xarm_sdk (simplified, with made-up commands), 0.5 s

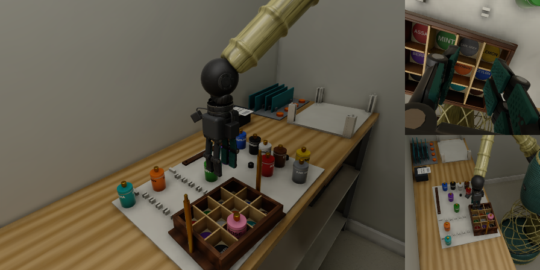R 602 109 1026, 0 1 -100, 4 -100 -1, 44. Base. Camera 187 482 1390, 71 -54 -44, -63 -78 -6
arm.set_servo_cartesian([601.5, 108.7, 1026.5, -179.5, 0.0, 2.1])
arm.set_gripper_position(336)
base.move(0.0, 0.0, 0.0)

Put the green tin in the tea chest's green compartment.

arm.set_servo_cartesian([713.2, 51.5, 1014.8, -179.6, -0.2, 2.0])
